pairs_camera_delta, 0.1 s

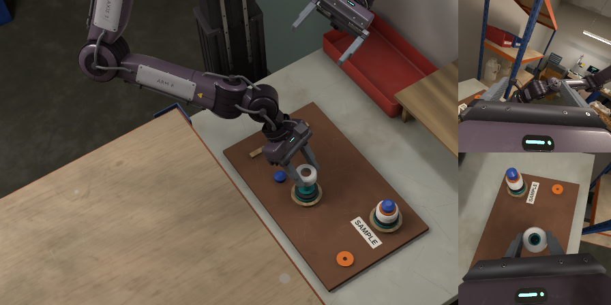R 177 48 1580, 50 74 45, -63 66 -39, 47. L 188 -231 1440, -62 71 -34, -78 -61 14, 110. Base. Camera 1429, -10 -58 -81

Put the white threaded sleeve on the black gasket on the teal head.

R: position x=+2 y=+8 z=+12 grip=-10 | L: position x=+0 y=+0 z=+0
